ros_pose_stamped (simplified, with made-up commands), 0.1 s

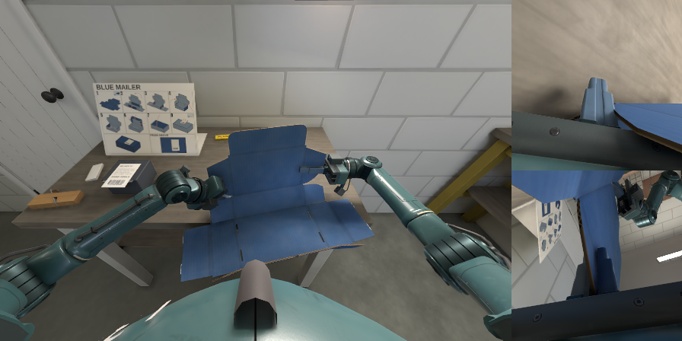R 540 -151 962, 1 100 -1, -99 1 13, 5. L 487 101 882, 48 -41 -78, 18 -82 54, 0. Base. Head 0 43. Camera 112 -1 1350, 73 0 -68, 0 -100 0
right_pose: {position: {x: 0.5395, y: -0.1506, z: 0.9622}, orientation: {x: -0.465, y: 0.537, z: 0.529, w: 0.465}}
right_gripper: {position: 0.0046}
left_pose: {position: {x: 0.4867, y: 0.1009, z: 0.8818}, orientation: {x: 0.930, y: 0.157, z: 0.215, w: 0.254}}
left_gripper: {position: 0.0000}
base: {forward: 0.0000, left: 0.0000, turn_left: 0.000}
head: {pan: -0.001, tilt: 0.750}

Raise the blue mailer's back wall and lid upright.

right_pose: {position: {x: 0.5355, y: -0.1312, z: 0.9582}, orientation: {x: -0.469, y: 0.535, z: 0.526, w: 0.466}}
right_gripper: {position: 0.0002}
left_pose: {position: {x: 0.5078, y: 0.0716, z: 0.8840}, orientation: {x: 0.936, y: 0.146, z: 0.216, w: 0.236}}
base: {forward: 0.0001, left: 0.0000, turn_left: 0.000}
head: {pan: 0.000, tilt: 0.750}
